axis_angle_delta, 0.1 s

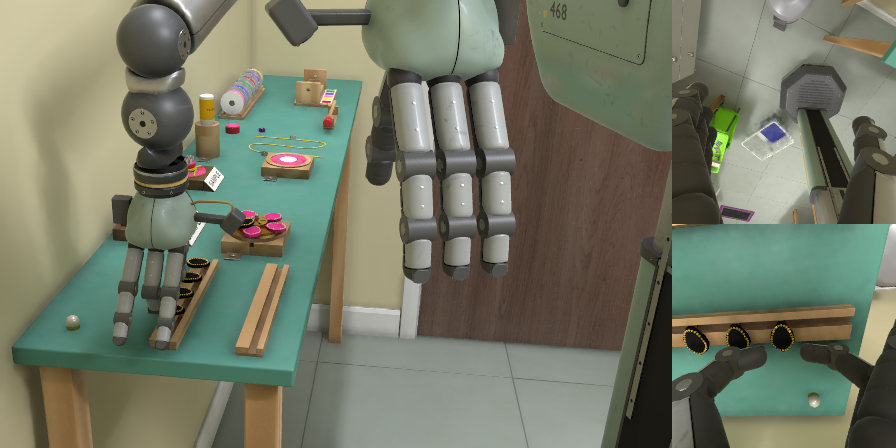R 550 -148 30, 0 -4 -100, 32 95 -4, 27, tips 0 -24 129, 23 99 133, 0 21 131, -23 102 129. L 404 269 311, 0 0 -100, 0 -100 0, 126, tips 0 76 145, 23 -74 147, 0 -74 147, -23 -74 147. Base. Camera 570 704 488, -24 -89 -39, -97 24 4

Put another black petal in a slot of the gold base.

right position: 0.1 0.0 -0.1; rotation: -0.09 0.13 0.99 0.3; gripper: 2.8; thumb: 0.0 0.1 0.0; index: 0.0 0.4 -0.3; middle: 0.0 0.1 0.0; ring: 0.0 0.0 0.0
left position: 0.0 0.0 0.0
base: 0.0 0.0 0.0
